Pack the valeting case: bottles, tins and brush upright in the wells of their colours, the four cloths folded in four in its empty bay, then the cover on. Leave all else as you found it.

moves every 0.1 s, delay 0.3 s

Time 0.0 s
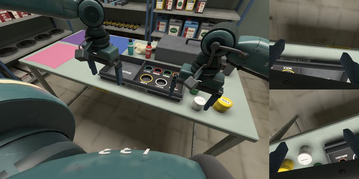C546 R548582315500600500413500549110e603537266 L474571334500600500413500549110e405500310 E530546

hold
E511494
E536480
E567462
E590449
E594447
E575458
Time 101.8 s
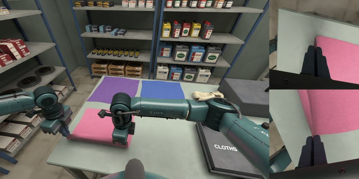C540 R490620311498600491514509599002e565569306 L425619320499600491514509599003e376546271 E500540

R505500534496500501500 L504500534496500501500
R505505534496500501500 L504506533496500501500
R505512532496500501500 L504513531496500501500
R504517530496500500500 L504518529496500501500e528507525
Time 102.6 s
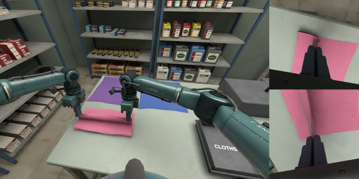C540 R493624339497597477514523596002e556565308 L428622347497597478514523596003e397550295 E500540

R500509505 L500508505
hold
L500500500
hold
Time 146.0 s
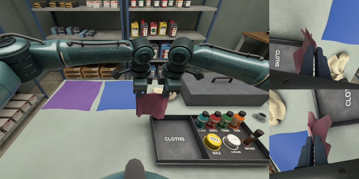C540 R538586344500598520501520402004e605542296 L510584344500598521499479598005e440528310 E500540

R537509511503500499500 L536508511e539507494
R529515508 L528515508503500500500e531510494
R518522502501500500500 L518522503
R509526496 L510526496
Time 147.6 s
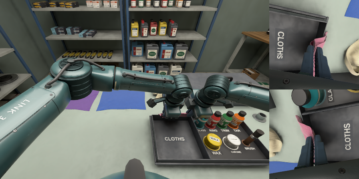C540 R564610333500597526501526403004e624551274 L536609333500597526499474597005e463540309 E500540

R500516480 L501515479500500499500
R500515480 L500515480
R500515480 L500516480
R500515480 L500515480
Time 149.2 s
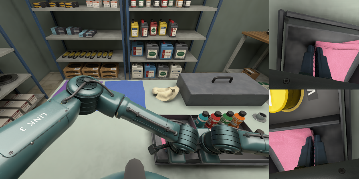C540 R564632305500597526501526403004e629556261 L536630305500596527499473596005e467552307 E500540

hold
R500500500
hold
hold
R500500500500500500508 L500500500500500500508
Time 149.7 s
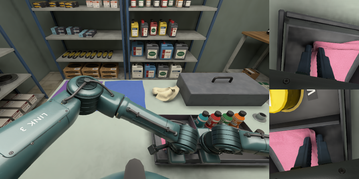C540 R564632305499597526501526403012e630555261 L536630305500596527499473596012e467552307 E500540

hold
hold
hold
hold
R500498499 L500498499
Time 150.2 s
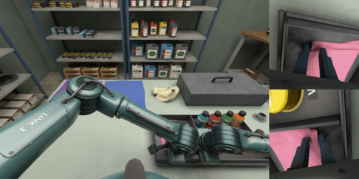C540 R564632305499597526501526403020e630555261 L536630305500596527499473596020e467552307 E500540

R500496497 L500496497e502495500
R500493496 L500493496e500492501
R500491495 L500491495
R501489494 L500489494
R501487494 L500486494
R500482494 L500482494
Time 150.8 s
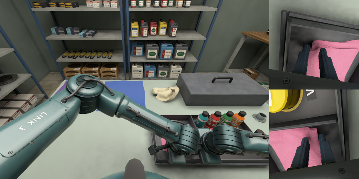C540 R564630304499597526501526403020e630554260 L536628304500596527499473596020e467550307 E500540

R499478494 L500478495
R500475496 L500474497
R501475500 L500474499
R500484502 L500484500
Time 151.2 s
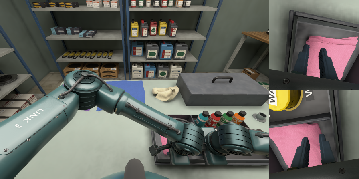C540 R564623301499597526501526403020e632551257 L536621301500596527499473596020e467546308 E500540

hold
R500500500 L500500500
hold
hold
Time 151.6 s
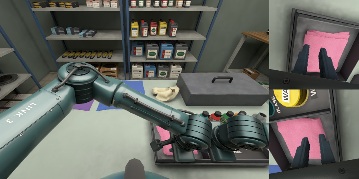C540 R564614301499597526501526403020e632549256 L536612301500596527499473596020e466542308 E500540

hold
R496496503 L494498504
R490490508 L486494507
R485486514 L476490512
R482485520500500499503e487501532 L468488516499500500500e465487506
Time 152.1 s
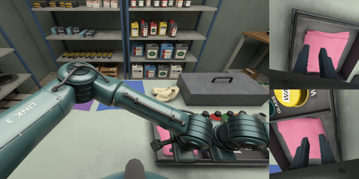C540 R564614301499597526501526403020e632549257 L535612301500596527499473596020e465542308 E500540

R480489524499500499500e483501537 L463490521
R478494527498500500500 L462494525498500500505
R478500528496500500500 L462500527497500500500
R478503529496500500505 L463503528496500501503
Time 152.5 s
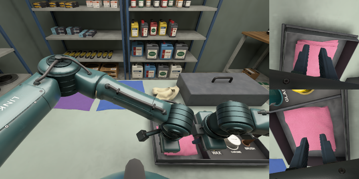C540 R556608309500597525501525403023e627550270 L522608308500597526499474597020e451537311 E500540

R478504530497500500500 L463505528496500501500
R479504530497500500503 L463505529496500501503
R479504530497500500500 L463505529496500500500
R479505530497500500503 L463506529496500500503
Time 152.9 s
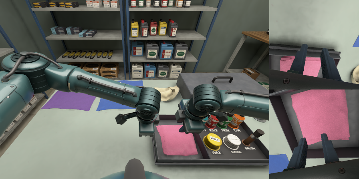C540 R547609322500598520501520402028e617552284 L506608320500598521499479598027e433537311 E500540

R478505529496501500500 L463506528496500501500e472501492
R478504529496500500503 L463505528497500501503e476500492
R479504530497500500500 L463505529497499500500e478502492
R479505530497500500503 L464505529496499500503e482504492
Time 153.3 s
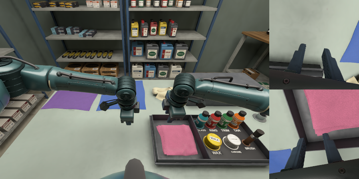C540 R537611335501599514500514401034e605555295 L490611332500599515500485599033e419539307 E500540

R479504530497500500500 L464505529496500500500e484503493
R479504530497500500503 L463505529497500501504e488502495
R478504530497500501500 L463504529497500501500
R478505530497500501504 L463504529496500501500
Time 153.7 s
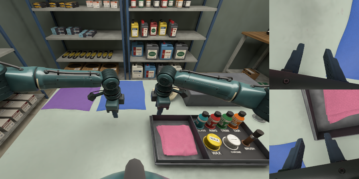C540 R528613348501600508501508400040e591555303 L474613345501600509499491600039e410540304 E500540

R479506530497500500500 L463505528496500500500
R481507529497501500500 L465506527497500500505
R485510524498501500500 L471509524497500501500
R489514519499500500500 L478512520497500501500
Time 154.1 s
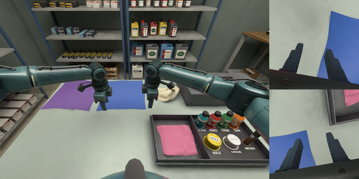C540 R519615361500600503501503400047e574556309 L458615357500600503499497600043e408542302 E500540

R494518515 L487514516
R497519511 L492517513
R499520509 L496519510
R500520508 L499520508
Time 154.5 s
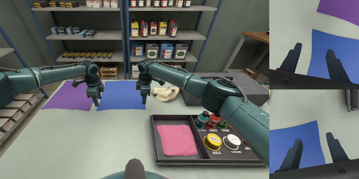C540 R513621369500600500500500400047e559557310 L448619366500600499499501600048e411546304 E500540

R501518506 L500518507
R500514505 L500514505
R500508503 L500508503
hold
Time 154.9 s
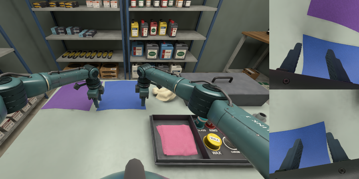C540 R513629372500600500501500400047e551560309 L447628370500600499499501600048e416552305 E500540

hold
hold
R501504500 L501503500501501500500
R501508499 L502507500
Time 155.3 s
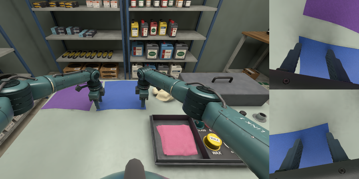C540 R513631373500600500500500400047e549561309 L447630371500600499499501600048e417553306 E500540

R500509499 L502508500e504501501
R500507500 L501506500
R500506500 L500505500
R500505500 L500505500
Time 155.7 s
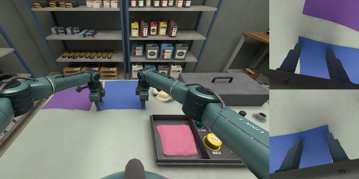C540 R513634373500600500500500400047e548562308 L448632371500600500500500600048e418554306 E500540

R501504500 L501504500
R500504500 L500504500
R500503500 L500503500
hold
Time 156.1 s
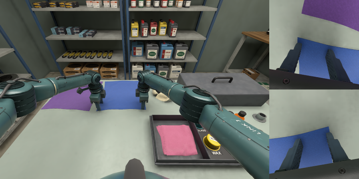C540 R513636373500600500500500400047e546563308 L448634371500600500500500600048e419555306 E500540

hold
R500502500499500500493 L500502500500500500493
L500501500
R500502500500500500493
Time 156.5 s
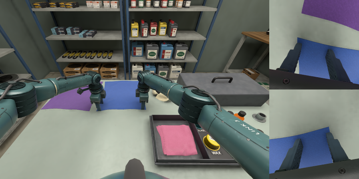C540 R513636373500600500500500400047e545563308 L448635371500600500500500600048e419555306 E500540

R500502500500500500493 L500501500500500501493
R501502500
hold
hold
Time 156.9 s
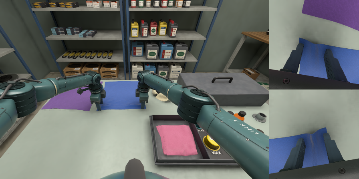C540 R513636373500600500500500400033e544563308 L448635371500600500500500600035e419555306 E500540

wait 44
R500502500500500500493 L500501501500500500493
hold
L500501500
hold
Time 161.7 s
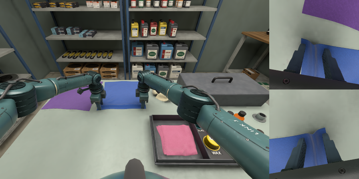C540 R513636373500600500500500400033e544563308 L448635371499600500500500600035e419555306 E500540

hold
hold
R501502500500500500493 L500501500500500500493
hold
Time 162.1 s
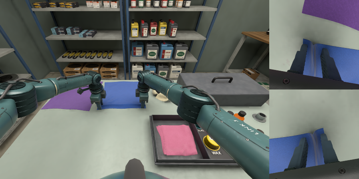C540 R513636373500600500500500400026e544563308 L448635371499600500500500600028e419555306 E500540

hold
hold
R500502500500500499493 L499501501500500500493
hold
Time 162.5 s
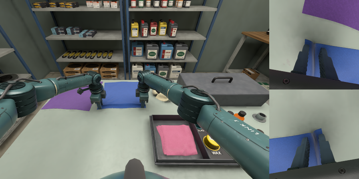C540 R513636373500600500501500400019e545563308 L448635371499600500500500600021e419555306 E500540

hold
hold
R501502499500500500496 L500501500500500500495
hold
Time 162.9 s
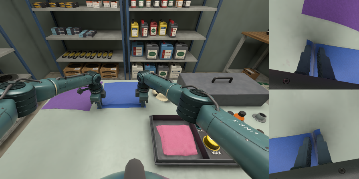C540 R513636373501600500501500400013e544563308 L448635371500600500500500600014e419555306 E500540

R501502500500500500497 L500501500500500500497
hold
R500502500500500500506 L500501501500500500506
R500502500499500500497 L500501501500500500497
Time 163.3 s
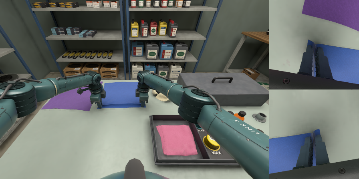C540 R513636373500600500501500400003e545563308 L448635371500600500500500600003e419555306 E500540

R500502500499500500497 L500501500500500500497
R500502499500500500500
hold
R501502500
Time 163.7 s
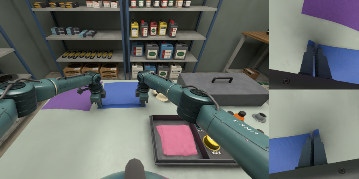C540 R513636373500600500501500400002e544563308 L448635371500600500500500600003e419555306 E500540

hold
L500501500500500500504
hold
hold
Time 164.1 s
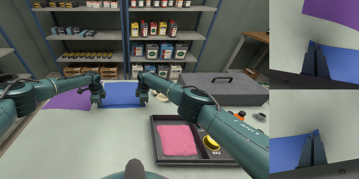C540 R513636373500600500501500400002e545563308 L448635371500600500500500600002e419555306 E500540

R500496498 L500496499
R500489496 L500489498
R500480494 L499480496
R499474492e525488506 L498474494
R498468490 L498468493
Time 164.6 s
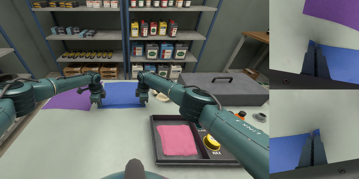C540 R513634372500600500501500400002e549562308 L448632370500600500500500600003e417554305 E500540

R498465489 L498465492e485478496
R497463489 L498463492499500499500e486477495
R497463489 L498464492e487479494
R497463488500501500500 L498464492
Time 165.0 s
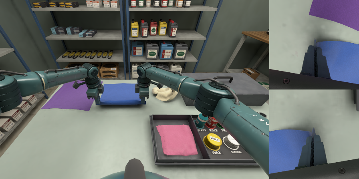C540 R513621368500600500501500400002e559557310 L447619367500600501500499600003e411546304 E500540

R497463487 L497464492
R497463487499502500500 L496464492500501500500
R496464487499502500500 L497464493500503500500
R496464486500503500500 L496464493
